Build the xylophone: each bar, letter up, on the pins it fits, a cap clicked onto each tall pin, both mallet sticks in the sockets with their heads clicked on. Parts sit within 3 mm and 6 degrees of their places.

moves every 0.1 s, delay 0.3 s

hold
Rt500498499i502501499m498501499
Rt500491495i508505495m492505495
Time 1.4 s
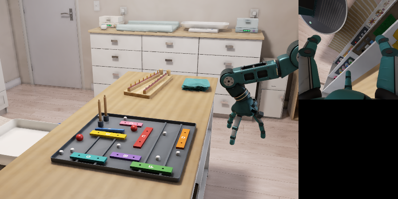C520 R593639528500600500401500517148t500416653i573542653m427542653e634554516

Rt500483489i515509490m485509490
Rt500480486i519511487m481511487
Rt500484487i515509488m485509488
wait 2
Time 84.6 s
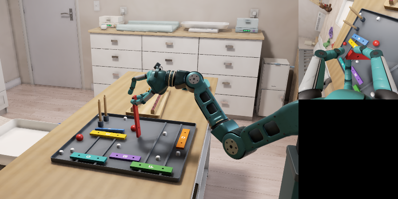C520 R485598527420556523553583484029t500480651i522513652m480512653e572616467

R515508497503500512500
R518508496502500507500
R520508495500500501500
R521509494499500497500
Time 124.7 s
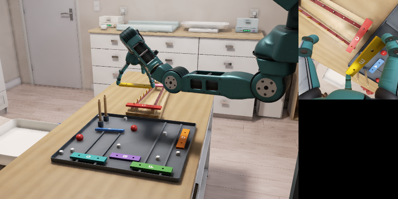C520 R489600591505598517475518405148t500413649i581547646m419547647e527582532

R513539527
R507537515
R503526507
R501515503
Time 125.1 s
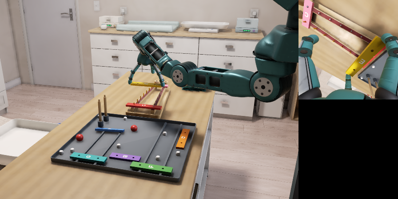C520 R500609612505598517475518405148t500413649i581547646m419547647e535581543

R501507501
R500503500
R500501500
hold
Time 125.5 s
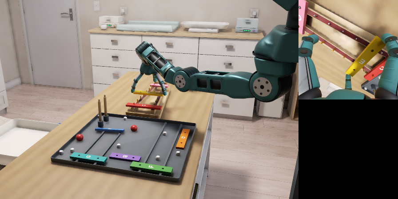C520 R502620617505598518475518405148t500413649i581547646m419547647e538586544

hold
hold
hold
hold
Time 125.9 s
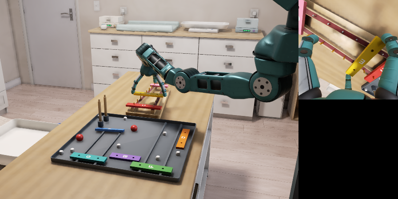C520 R502621617505598518475519405148t500413649i581547646m419547647e538587544

R500501500499499500500
R500503500497499501500
R500504500496500501500
R500505501497500501500
R500507501
R500508500
R500509500
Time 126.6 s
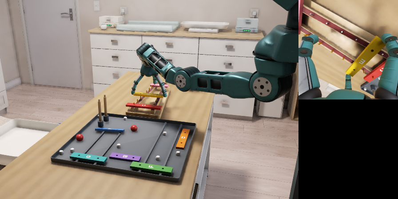C520 R502623617504599514475515404148t500413649i581547646m419547647e539585545

R500508500
R500507500
R500506500
hold
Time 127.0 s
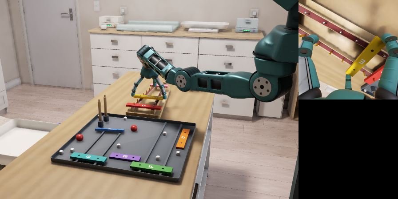C520 R502626617503599513475514404148t500413649i581547646m419547647e539587545

hold
hold
hold
hold
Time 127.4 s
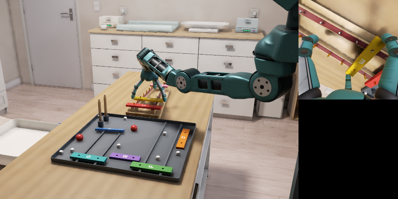C520 R502629617504599513475514404148t500413649i581547646m419547647e539588545

hold
Rt500498499i494496503m506496503
Rt500493497i499499500m501500500
Rt500490495i503502498m496502497
Rt500491496i504502498m496502497
Rt500495497i504502498m496502497
